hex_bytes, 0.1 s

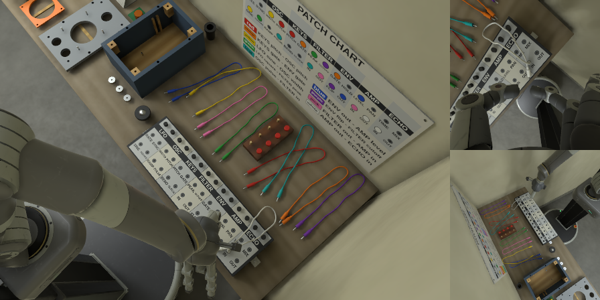R -51 1041 86, 19 98 3, -24 7 -97, 18, tips 0 -22 157, 30 123 159, 0 19 160, -30 124 157. Base. Camera 1184, -2 95 32, 100 2 0

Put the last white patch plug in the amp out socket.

7FC81283A7C3752708E1D800800800800800800800800800800800800800800800
